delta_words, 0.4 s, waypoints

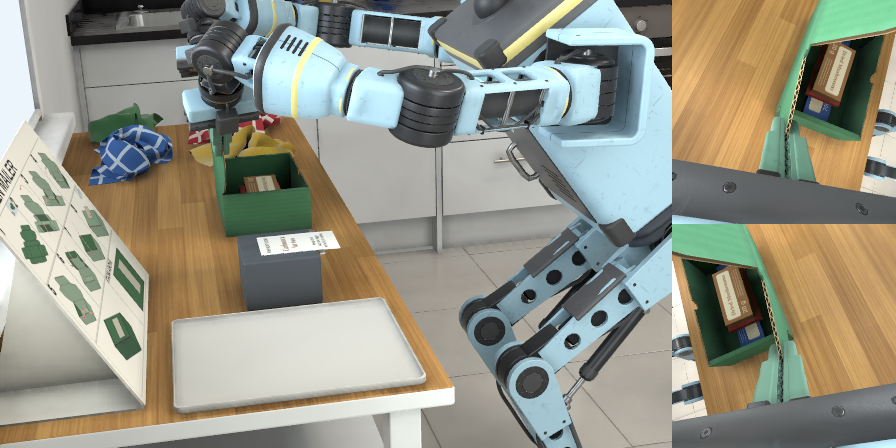R -265 396 1889, 6 82 -57, -100 7 0, 2. L -206 397 1558, -13 82 55, 94 -7 33, 2. Base. Camera 570, -1 33 95, 100 5 0

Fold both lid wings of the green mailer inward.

R right 31 up 1 near 7 tipaway 1 cw 28 tipleft 2 close 1 L right 27 away 17 tipnear 2 ccw 28 tipleft 1 close 2 B500500500
